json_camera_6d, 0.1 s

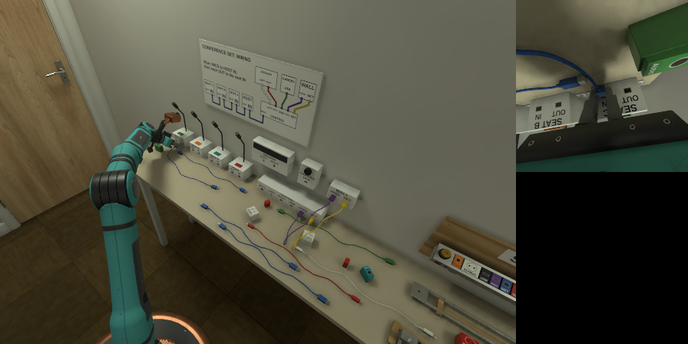R -474 -161 1442, 41 17 90, -79 -43 44, 15. Base. Camera 880, 5 -76 -65
{"arm": {"position": [-0.474, -0.161, 1.442], "rotation": [-0.464, 0.885, 0.046, -0.785, -0.435, 0.441], "gripper": 0.015}, "base": [0.000, 0.000, 0.000]}

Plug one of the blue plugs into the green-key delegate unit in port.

{"arm": {"position": [-0.469, -0.164, 1.446], "rotation": [-0.465, 0.884, 0.047, -0.785, -0.436, 0.441], "gripper": 0.000}, "base": [0.000, 0.000, 0.000]}
